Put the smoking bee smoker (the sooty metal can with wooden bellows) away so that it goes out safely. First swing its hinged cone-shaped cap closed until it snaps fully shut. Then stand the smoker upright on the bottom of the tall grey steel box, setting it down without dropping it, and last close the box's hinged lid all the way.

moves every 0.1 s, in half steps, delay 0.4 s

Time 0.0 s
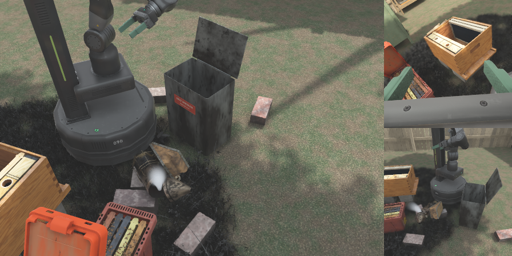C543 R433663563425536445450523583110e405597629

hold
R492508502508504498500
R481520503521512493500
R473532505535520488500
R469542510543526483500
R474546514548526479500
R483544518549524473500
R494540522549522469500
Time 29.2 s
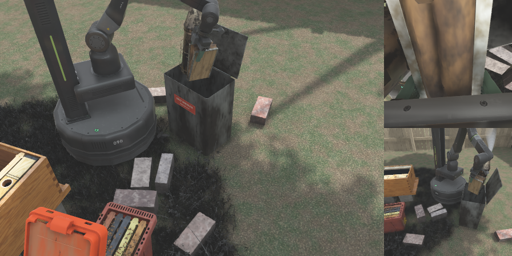C543 R501729619469594515537526411069e450616631

R497592504
R498592505
R500592504
R500592504
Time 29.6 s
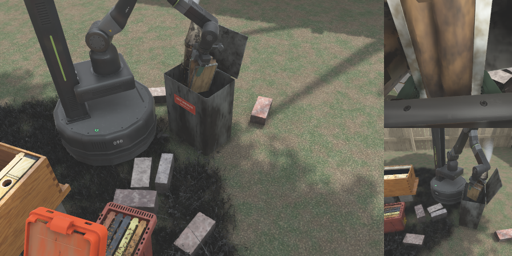C543 R501752619469594515537526411069e462626630

R500592504
R497592504
R497592504
R500590504
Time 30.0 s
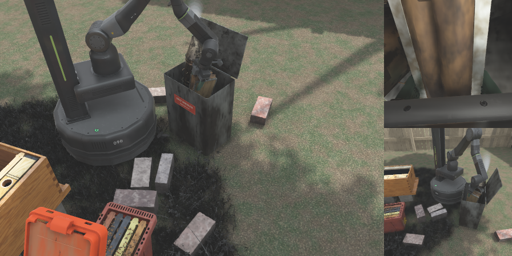C543 R501774620469594515537526411069e474640630

R500584504
R499578503
R499568503
R499560503
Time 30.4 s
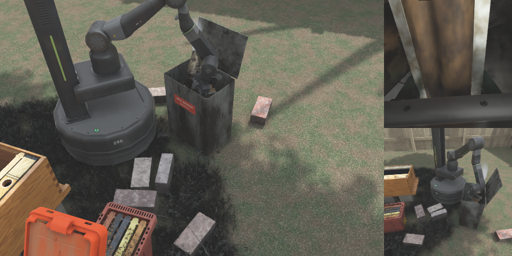C543 R501796621469594515537527411069e484657630

R499552503
R499544503
R501532502
R499522503
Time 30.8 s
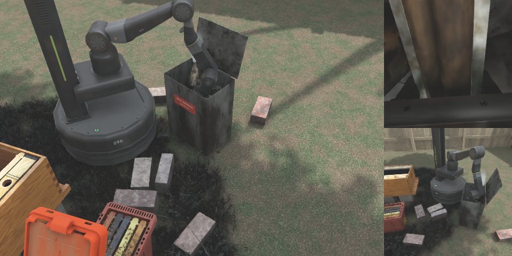C543 R501812621469594515537526411069e489668630

R501514502
R498510501
R495506498
R489506497
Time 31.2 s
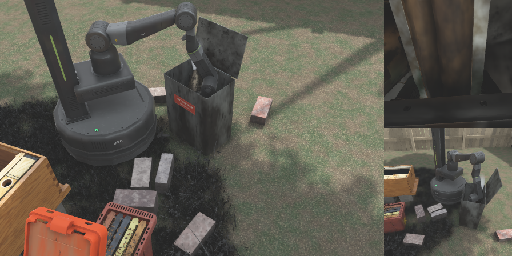C543 R501822621469594515537527411069e492679630

R484506495
R484508495
R484508495
R486508496
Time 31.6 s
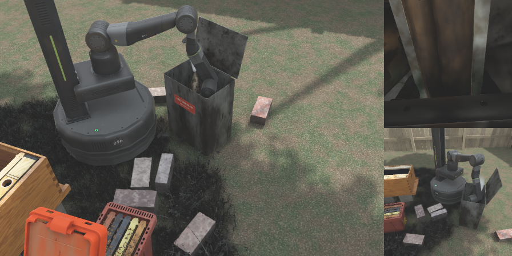C543 R500825621469594516537528411069e493682629

R490506499
hold
hold
R495508496497500504510
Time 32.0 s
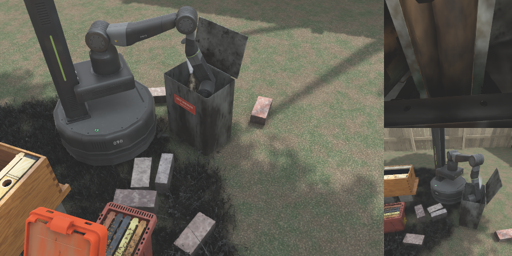C543 R497827619470594516537527411069e493683627

R493508490497500504521
R495508487
R497506486498502501520
R499502489
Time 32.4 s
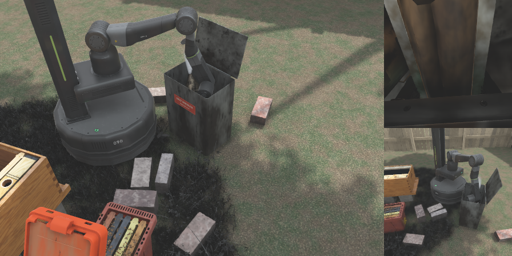C543 R496827619469594516538527411069e493683627

R501500490500500500509
R505500488500500500500
R505498488
R507482492495500498500
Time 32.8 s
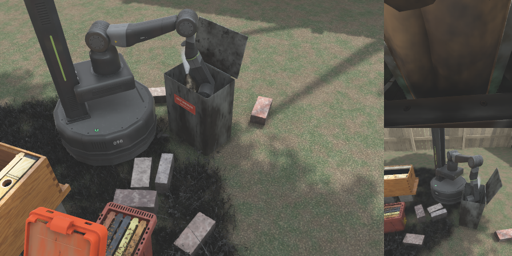C543 R495829616469594516537527411101e493685625

R511462494490500499500
R515452494490500499500
R515450494490500499500
R513450495490500499500
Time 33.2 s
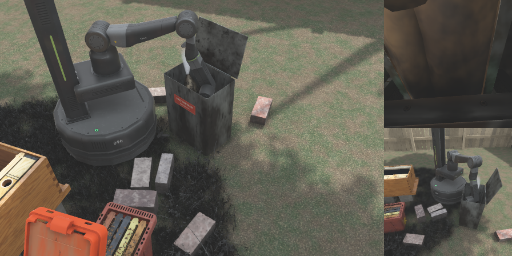C543 R496829614469594515537527411110e493685624

R512448496490500499494
R505432497
R503414501497500499472
R503400501500500500500
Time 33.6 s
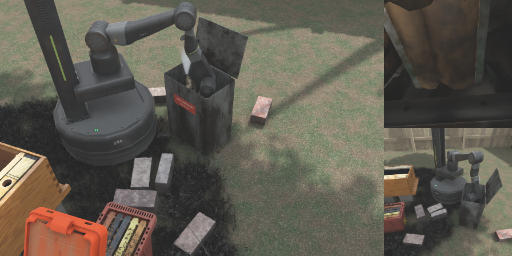C543 R499819613470595508537519409110e491677626

R503394501500500500475
R500392500
R499392503501500502488
R499390503
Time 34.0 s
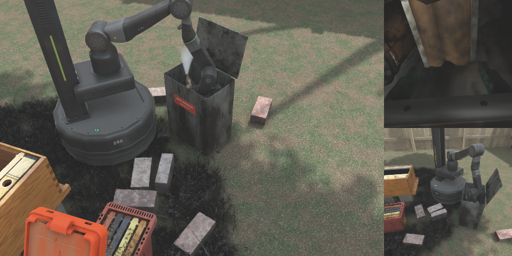C543 R501803612471595504537516408083e487664628

R501390502500500500488
R500394500
R501398502500500500494
R501414502
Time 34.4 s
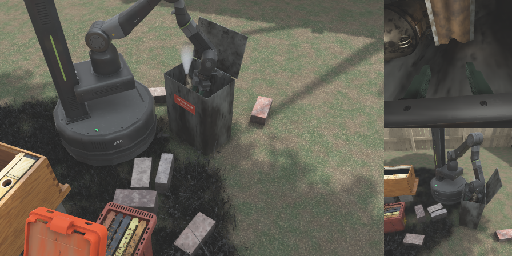C543 R501779613470595505537516409055e478645629

R501436502
R498466501
R498488501
hold
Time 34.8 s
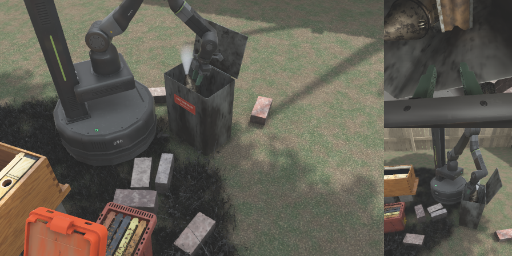C543 R502755613471596505537516409036e463627630

hold
R502466508499488503500
R508432514497474506500
R513410525495464507500
